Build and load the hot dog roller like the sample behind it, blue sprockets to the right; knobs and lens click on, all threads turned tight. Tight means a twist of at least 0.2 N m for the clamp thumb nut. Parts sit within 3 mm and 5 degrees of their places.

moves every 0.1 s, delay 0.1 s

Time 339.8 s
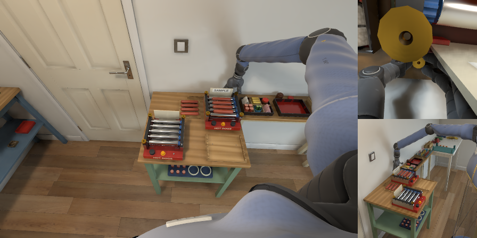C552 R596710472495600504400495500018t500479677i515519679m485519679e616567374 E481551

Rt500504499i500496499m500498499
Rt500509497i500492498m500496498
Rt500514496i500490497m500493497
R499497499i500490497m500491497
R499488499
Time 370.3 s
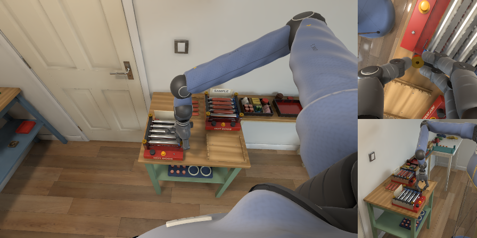C552 R505688359500600500471500596017t500478677i515518677m485515677e600558382 E481551

R494500496500501500500t500501499e510535493
R494499496500502500500e516552488
R498499498500502500500t500502499e519555484
R503499500m500498499e519552481
R504499501501486500500e514533486
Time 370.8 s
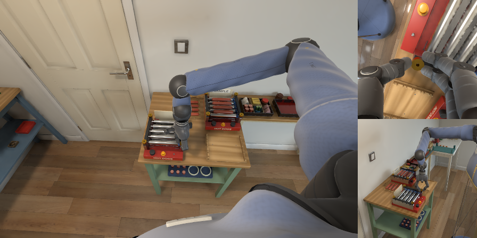C552 R503688358500600499474501597018t500478676i515518677m485518677e604576378 E481551

R502499500501466500500m500498499
R500498500501453499500
R500498500500450499500t500502499
R499499500500451500500i500499499e503494500
R499499500500452500500
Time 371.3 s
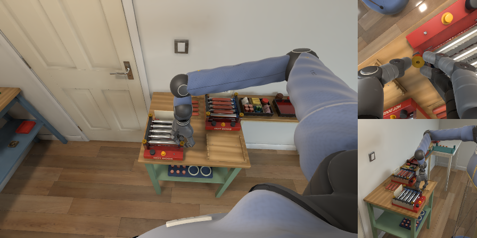C552 R505687359500600500419500558017t500478676i515520677m485516676e607584375 E481551

R500499500500451500500t500502500
R499499499500451500500i500497499
R499498499500451500500e501496500
R498498499500451499500i500496499
R498499499500451499500i500495498
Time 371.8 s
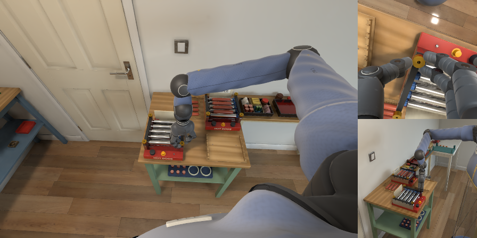C552 R504688360500600500404500472017t500479676i515520677m485516676e607582376 E481551

R499499499500451500500e502495500
R499499499500450500500i500494498
R499498499500450500500m500500501
R499498499500450500500i500493498
R500499499500451499500e501495501
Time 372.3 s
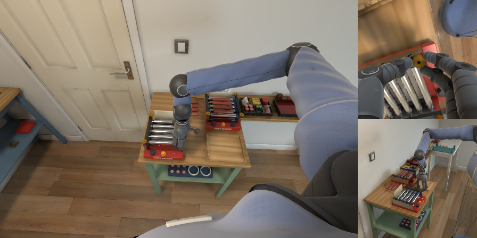C552 R504688360500600500463500407017t500479676i515520677m485516677e606579377 E481551

R499499499500451499500t500501499
R499499499500451500500i500493498
R499499499500451500500t500500499m500499499e502495500
R500499499500451500500i500492498
R499499499500450499500t500501500
